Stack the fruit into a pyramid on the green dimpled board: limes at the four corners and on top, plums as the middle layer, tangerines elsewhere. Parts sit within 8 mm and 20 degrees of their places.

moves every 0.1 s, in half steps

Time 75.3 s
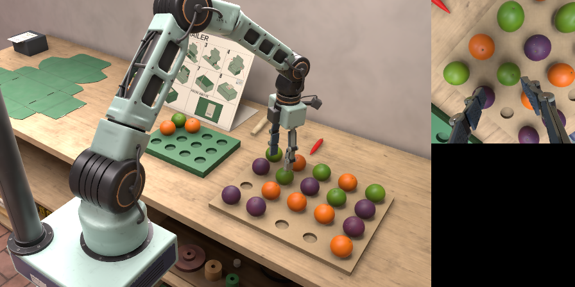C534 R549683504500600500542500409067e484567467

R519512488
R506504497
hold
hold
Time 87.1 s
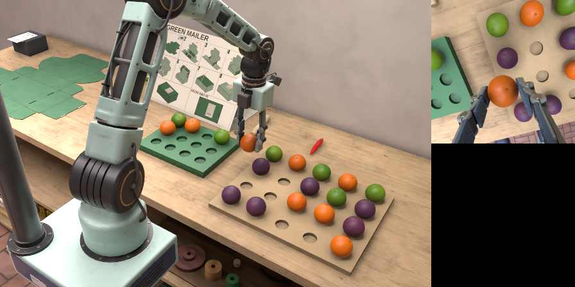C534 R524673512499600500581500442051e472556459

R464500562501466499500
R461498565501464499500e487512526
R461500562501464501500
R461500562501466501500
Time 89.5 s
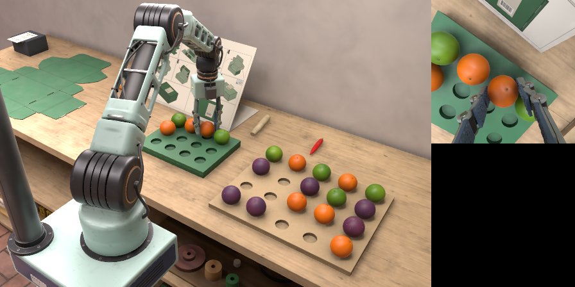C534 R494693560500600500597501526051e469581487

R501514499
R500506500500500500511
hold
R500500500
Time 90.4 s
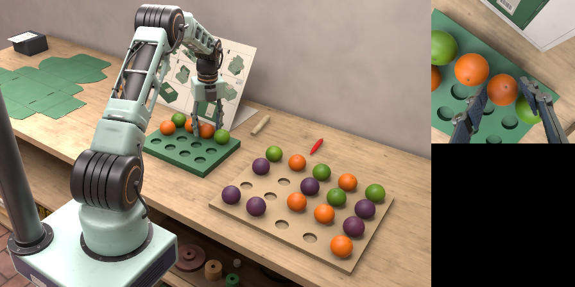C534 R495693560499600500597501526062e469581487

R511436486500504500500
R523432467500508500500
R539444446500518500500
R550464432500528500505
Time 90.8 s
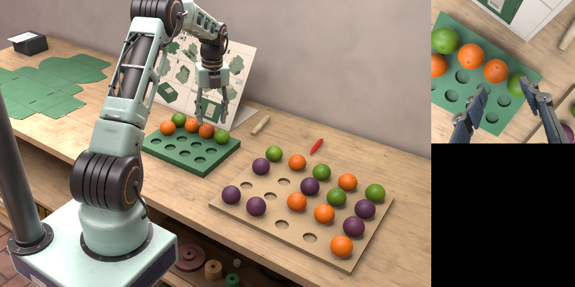C534 R500679553500600500598500519062e470572480

R550484429499534501500e503466465
R549494431497536500500
R549500433499534499500
R550500432500534500500
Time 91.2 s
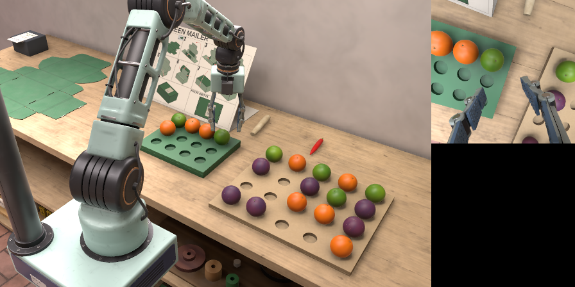C534 R511677538500600500600500492067e471565472

R550500432499536501500
R549500433497536500500
R550500432499536499500
R550500429499536499500
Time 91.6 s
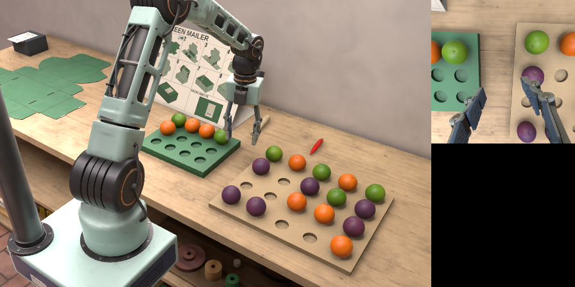C534 R522677522500600500594500465067e473561466

R548500432500534500500
R548502432500534500500
R550500432499534499500
R552500431497536500500
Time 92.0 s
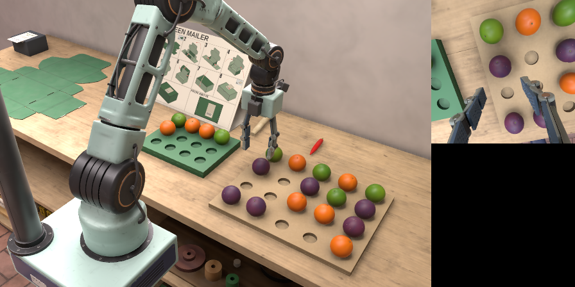C534 R533677507500600501581500442067e476558460

R550504432499536501500
R550506432500536500500
R550508429499536499500
R548512432499536499500
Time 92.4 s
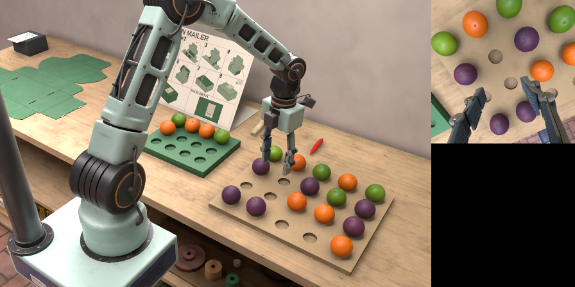C534 R544678492500600500562500421067e481558457

R549518433500534500500
R549524433500530500500
R544526442499520499500
R529522461499510499500e520512505
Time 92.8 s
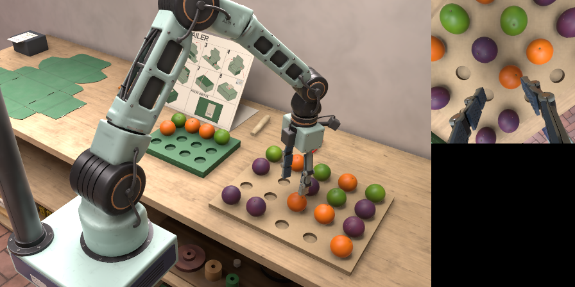C534 R554683478500600500543500410067e488560455

R514512480
R504504493500502500500
hold
hold
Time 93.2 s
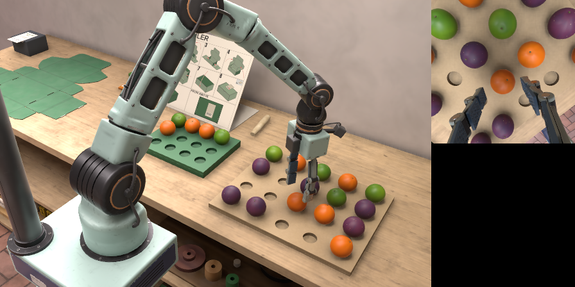C534 R556685475500600500541500409067e489561456

hold
hold
R500514503
R500532503
R500542500
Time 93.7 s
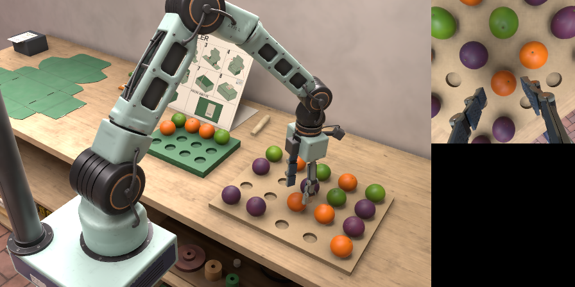C534 R556688475500600500541500409067e490563457

R499542499
R499536501501498499500
R499526501501498499493
R500514500
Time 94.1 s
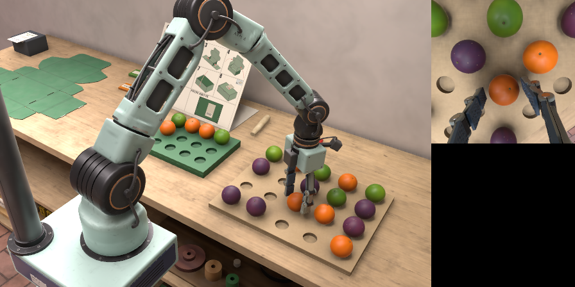C534 R556696475500600500542500409066e494566459

R501506499
hold
R500500500
R500500500500500500488
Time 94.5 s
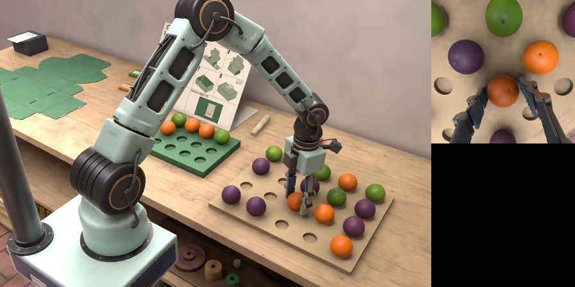C534 R556697475500600500542500409060e494566459

hold
R500500500
hold
hold
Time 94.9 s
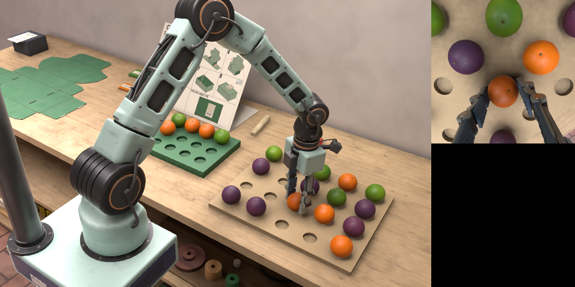C534 R556697475500600500542500409051e494566459

hold
R500478500
R497456503
R489436512499498499500
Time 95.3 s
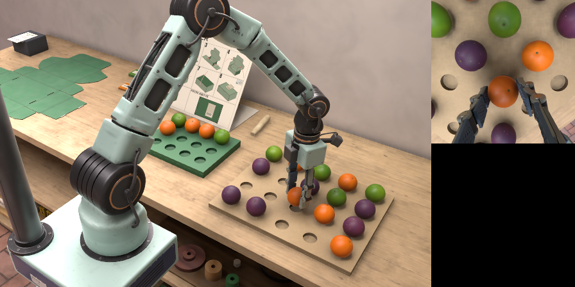C534 R555691476500600500542500409051e492564458

R475432526500494500500
R455442545500486500500
R439460558499478501500
R431478567499470501500
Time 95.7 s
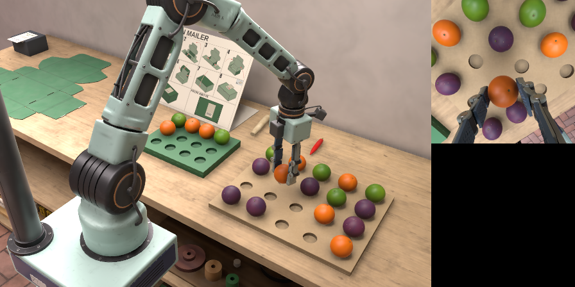C534 R545679486500600500553500415051e482558456

R430492569500466500500
R430498569500464500500
R431500567500466500500
R431500570501466501500
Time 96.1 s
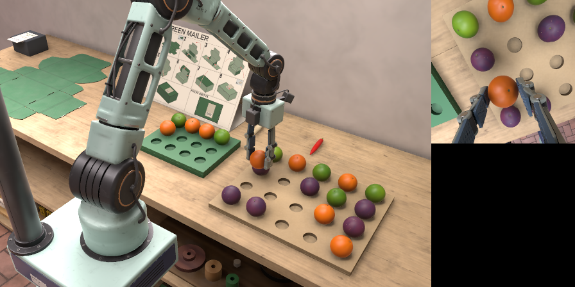C534 R529679501501600500574499432051e475556458

R430500569500464503500
R431500567499464501500
R433500568500466500500e472506523
R430500569501466501500
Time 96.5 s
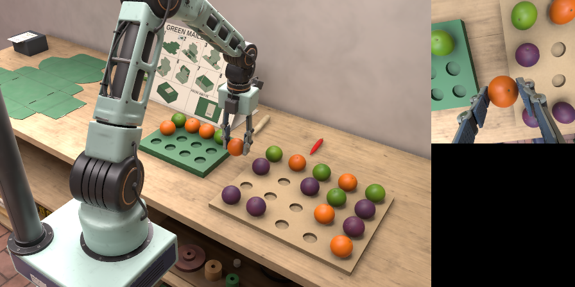C534 R514679517500600500589499455051e469557462

R431500567501466501500
R431500567501466501500
R433500568501466501500
R430500569500466500500
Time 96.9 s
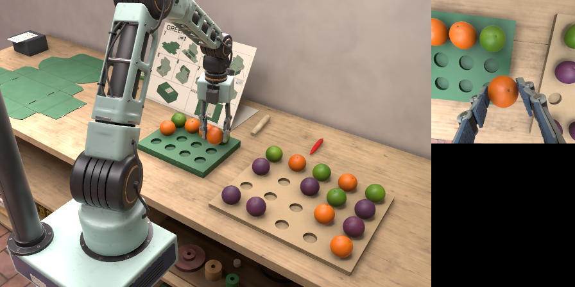C534 R499679532500600500598500480051e465559467

R431502567500466500500
R430504569501466501500
R433506568501466501500
R435508566503468500500
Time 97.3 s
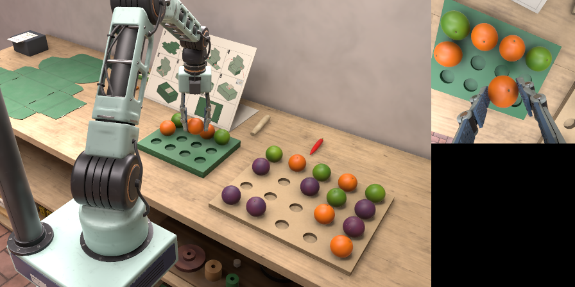C534 R484680547500600500600500506051e461564474

R434512564501474501500
R449514551500484500500
R464512538500492500500
R479506519503496500500
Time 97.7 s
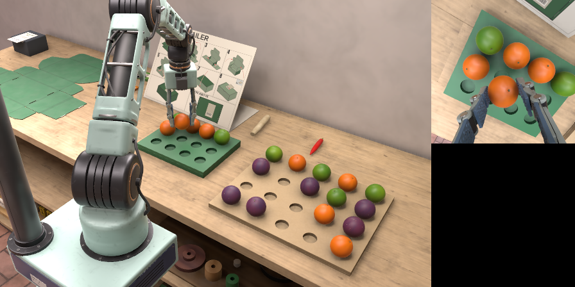C534 R473683557500600499599500517051e458571482

hold
hold
hold
R503514500
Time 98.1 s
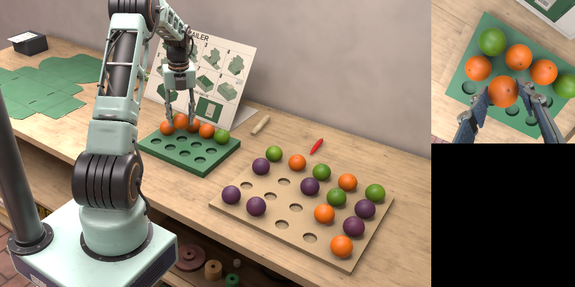C534 R473683557500600501598500517051e457571482

R504528498
R504540498499500501500
R501542499
R500534500
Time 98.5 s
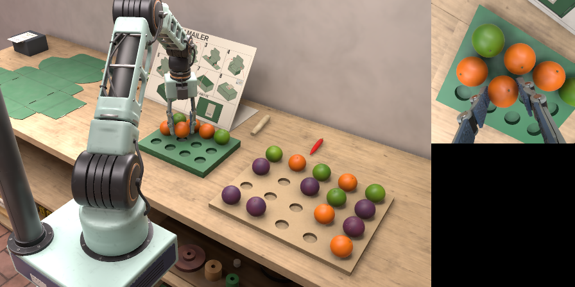C534 R474692557499600500598501517051e459574484

R500522500
R500512500
R500506500499500499511
hold
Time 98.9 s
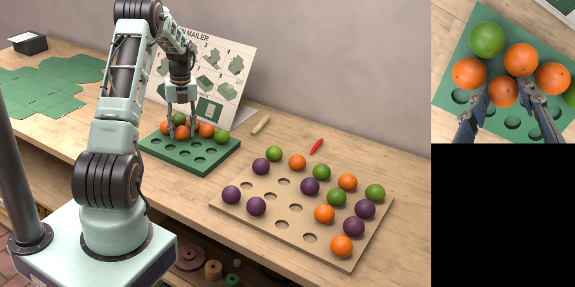C534 R474694557500600499598500517053e459576486

hold
hold
hold
hold
R499480499
